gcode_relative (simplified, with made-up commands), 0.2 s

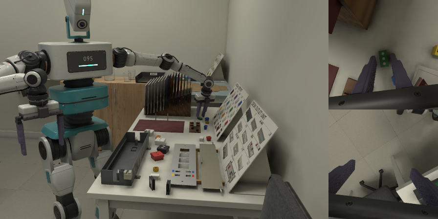R 360 -322 158, 0 0 -100, 0 100 0, 128. L 205 788 32, -32 12 -94, 37 93 0, 32. Base. Camera 1399 -689 579, -70 67 -26, 69 73 1

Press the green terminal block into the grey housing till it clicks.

T2 G91 G1 X-2.7 Y1.2 Z-7.6
